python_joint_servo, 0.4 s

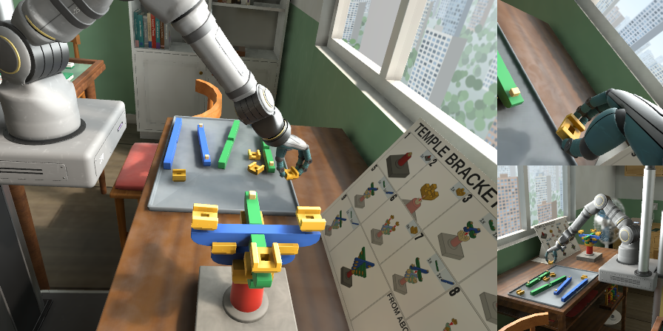R joints 22 46 20 99 -89 -5 60, 589 11 70, 8 3 -100, 95 31 8, 28, tips 13 19 104, 20 59 105, 6 59 105. Torso joints 588. Base. Camera 398 -684 493, 11 85 -51, 99 -7 10
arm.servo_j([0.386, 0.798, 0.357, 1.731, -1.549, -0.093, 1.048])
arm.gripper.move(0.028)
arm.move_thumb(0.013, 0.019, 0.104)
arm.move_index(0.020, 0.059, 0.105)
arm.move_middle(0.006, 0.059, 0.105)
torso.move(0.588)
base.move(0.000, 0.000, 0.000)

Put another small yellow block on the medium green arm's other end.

arm.servo_j([0.217, 0.727, -0.029, 1.574, -1.997, -0.373, 1.662])
arm.gripper.move(0.013)
arm.move_thumb(0.014, 0.030, 0.102)
arm.move_index(0.019, 0.052, 0.104)
arm.move_middle(0.006, 0.054, 0.104)
